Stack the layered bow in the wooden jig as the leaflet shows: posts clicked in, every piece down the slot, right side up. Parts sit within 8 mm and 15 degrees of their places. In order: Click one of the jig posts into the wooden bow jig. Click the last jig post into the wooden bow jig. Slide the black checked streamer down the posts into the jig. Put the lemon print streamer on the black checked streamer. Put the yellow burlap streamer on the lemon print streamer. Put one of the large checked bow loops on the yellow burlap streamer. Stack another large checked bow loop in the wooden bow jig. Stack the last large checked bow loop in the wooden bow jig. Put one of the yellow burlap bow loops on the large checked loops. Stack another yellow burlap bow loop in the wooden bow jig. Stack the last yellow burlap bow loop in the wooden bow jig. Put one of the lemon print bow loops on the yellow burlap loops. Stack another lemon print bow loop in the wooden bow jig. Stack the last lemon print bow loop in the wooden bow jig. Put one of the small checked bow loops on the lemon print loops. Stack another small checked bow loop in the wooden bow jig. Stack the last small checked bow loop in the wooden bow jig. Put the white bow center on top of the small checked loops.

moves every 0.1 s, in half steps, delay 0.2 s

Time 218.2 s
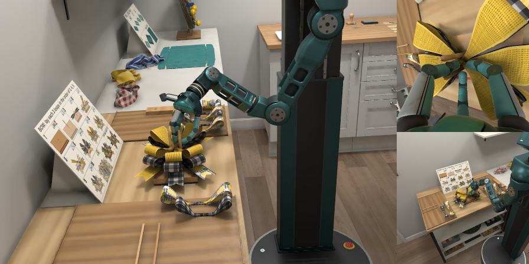C525 R466671600466585459554553565016t500484652i514508653m485508652e553663629

R512418538503512496500
R509428558503524492500t500497500i502501500m498501500
R510472580504536488500t500496500i503502500m497502500
R511522597504544486500
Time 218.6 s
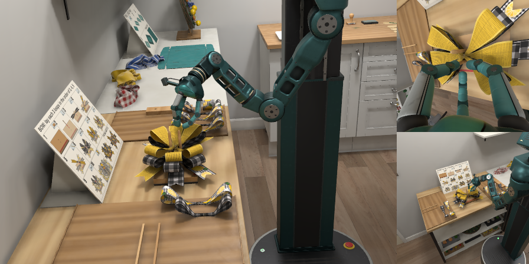C525 R469657605465585461557552564016t500484652i514508653m486508652e548660631

R518550606506550485500
R526556607506552487500
R534556605506552487500
R541554602508550487500
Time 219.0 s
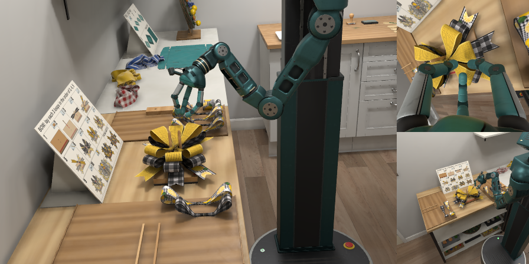C525 R471658625464590475578544544023t500480652i517510653m483510652e550661636

R545550598508548487500
R549544591508544489500
R538532565507534493500
R526520539505522495500
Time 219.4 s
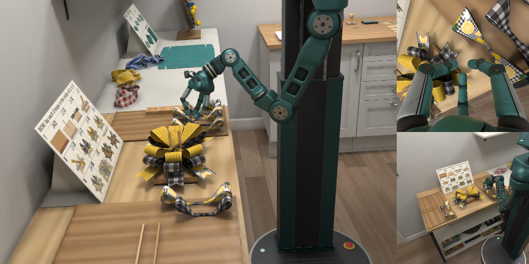C525 R479669648466594492593535514023t500480652i517510653m483510652e561666637

R511510518
R503502505502502498500
R500500500
hold
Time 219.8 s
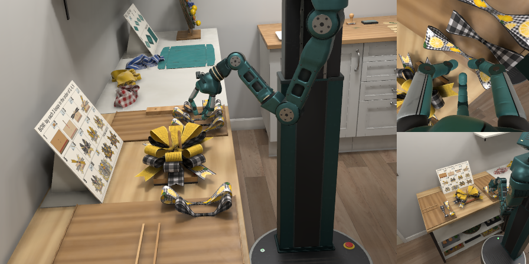C525 R486674658469595500595531498023t500480652i517510653m483510652e566667636

hold
hold
R500502500e507494497
Re511488496
Re513484494
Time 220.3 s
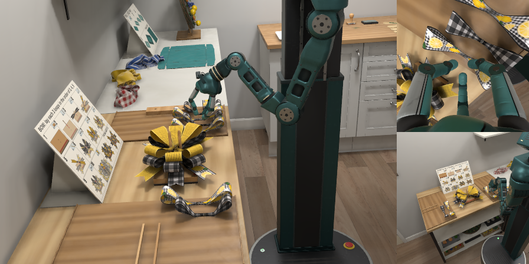C525 R486674658469595501595531499023t500480652i517510653m483510652e566667636

Re515482494
Re515478492
Re518474491
Re520470491
